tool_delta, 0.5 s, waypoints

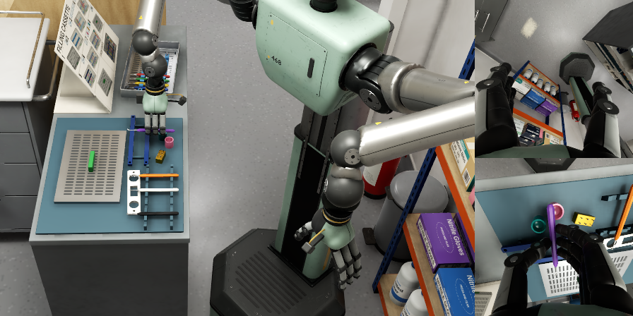R -169 1412 1436, 0 99 -12, 4 -12 -99, 6, tips 0 -12 144, 23 11 146, 0 11 146, -23 11 147. L 264 1136 780, 0 100 0, -68 0 74, 126, tips 0 76 145, 23 -74 147, 0 -74 147, -23 -74 147. Base. Camera 1487, 5 73 68, 100 -6 0

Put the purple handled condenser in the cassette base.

R487311477500500502494t500510496i500495498m500495498r500495498 L500500500 B500500500
